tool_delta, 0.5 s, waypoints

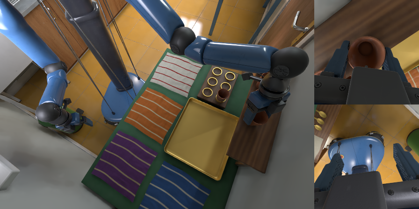R -452 715 182, 0 100 0, -96 0 -27, 94. L 316 528 156, 10 94 -33, -96 0 -29, 61. Base. Camera 796, -7 92 38, 100 8 0

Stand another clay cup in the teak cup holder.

R500499500 L485509473500501500495 B500500500
